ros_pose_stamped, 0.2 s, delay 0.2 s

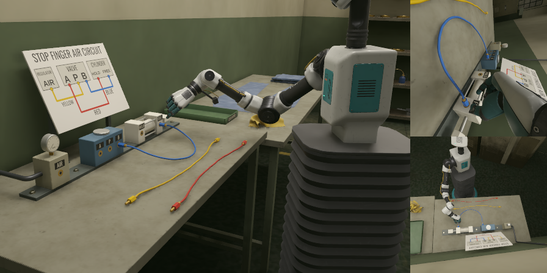R 634 -393 106, 62 -28 -74, 38 92 -2, 15, tips 15 26 124, 15 68 126, 6 44 74, -10 40 66, -22 39 60. Base. Camera 509 1259 557, -2 -95 -31, -100 1 3
pose: {position: {x: 0.6341, y: -0.3930, z: 0.1064}, orientation: {x: 0.178, y: 0.914, z: -0.082, w: 0.354}}
gripper: {position: 0.0146}
thumb: {thumb_x: 0.0155, thumb_y: 0.0260, thumb_z: 0.1242}
index: {index_x: 0.0150, index_y: 0.0677, index_z: 0.1259}
middle: {middle_x: 0.0063, middle_y: 0.0436, middle_z: 0.0742}
ring: {ring_x: -0.0101, ring_y: 0.0401, ring_z: 0.0660}
little: {little_x: -0.0217, little_y: 0.0388, little_z: 0.0595}
base: {forward: 0.0000, left: 0.0000, turn_left: 0.000}

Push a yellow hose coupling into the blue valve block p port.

pose: {position: {x: 0.6329, y: -0.3947, z: 0.1074}, orientation: {x: 0.178, y: 0.915, z: -0.083, w: 0.353}}
gripper: {position: 0.0144}
thumb: {thumb_x: 0.0158, thumb_y: 0.0267, thumb_z: 0.1245}
index: {index_x: 0.0148, index_y: 0.0674, index_z: 0.1258}
middle: {middle_x: 0.0063, middle_y: 0.0438, middle_z: 0.0743}
ring: {ring_x: -0.0102, ring_y: 0.0404, ring_z: 0.0654}
little: {little_x: -0.0214, little_y: 0.0387, little_z: 0.0596}
base: {forward: 0.0124, left: 0.0297, turn_left: -0.009}
